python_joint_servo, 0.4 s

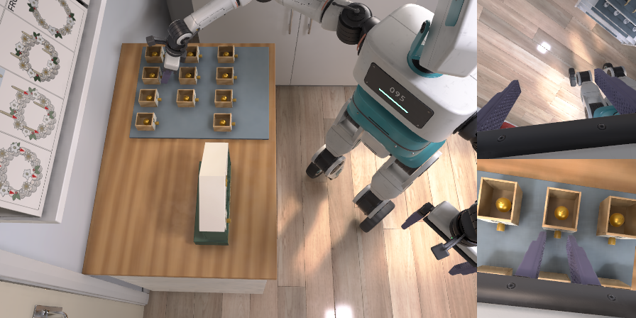R joints 82 78 -97 66 -99 57 -144, 482 -689 883, 28 -26 -93, -68 -73 0, 36. L joints -16 130 38 104 131 -95 35, 376 315 1183, 0 0 -100, 0 -100 0, 128. Torso joints 382. Base. Camera 801 175 2126, -23 -31 -92, -76 65 -3
right.servo_j([1.439, 1.368, -1.696, 1.159, -1.721, 1.003, -2.519])
right.gripper.move(0.036)
left.servo_j([-0.279, 2.267, 0.664, 1.808, 2.288, -1.657, 0.604])
left.gripper.move(0.128)
torso.move(0.382)
base.move(0.000, 0.000, 0.000)

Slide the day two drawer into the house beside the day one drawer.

right.servo_j([1.419, 1.353, -1.698, 1.132, -1.709, 0.979, -2.528])
left.servo_j([-0.279, 2.268, 0.665, 1.807, 2.289, -1.657, 0.604])
